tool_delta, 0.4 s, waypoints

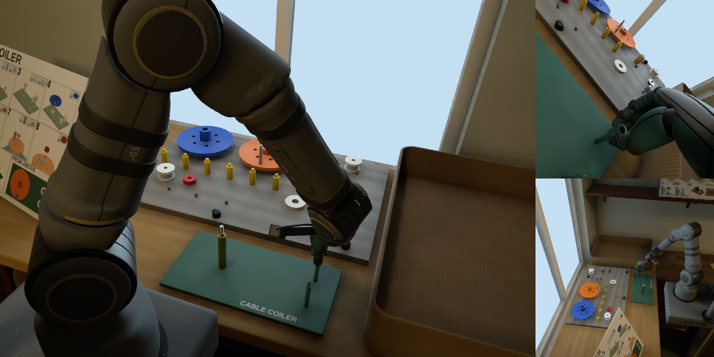R 109 539 568, -2 100 2, 18 -2 98, 8, tips 13 28 104, 20 48 106, 5 50 105. Base. Camera 613, 2 56 83, 100 -4 0

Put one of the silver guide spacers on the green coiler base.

R499499538500500500492t500507499i499497499m500498499 B501500500
